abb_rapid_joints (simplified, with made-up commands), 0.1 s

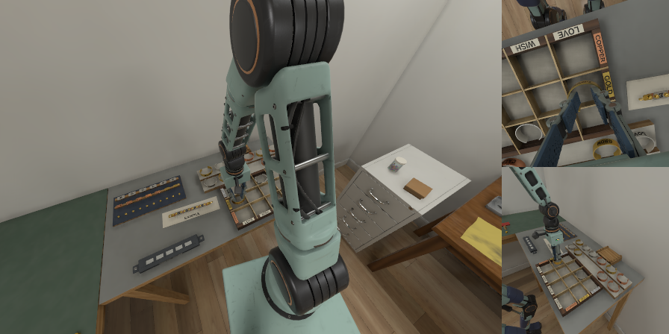R joints -7 23 4 132 -5 25 5, 378 67 59, 1 0 -100, -18 98 -1, 34. Torso joints 399. Camera -5 114 683, 64 -17 -75, -26 -96 0
MoveAbsJ [-7.3,23.2,4.3,131.6,-4.8,24.9,5.1], v10, fine, tool0;
g_MoveTo 34.0;
Set_torso [398.9];

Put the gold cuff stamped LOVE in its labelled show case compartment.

MoveAbsJ [-7.2,23.4,4.5,131.8,-4.5,25.0,4.9], v40, fine, tool0;
g_MoveTo 33.9;
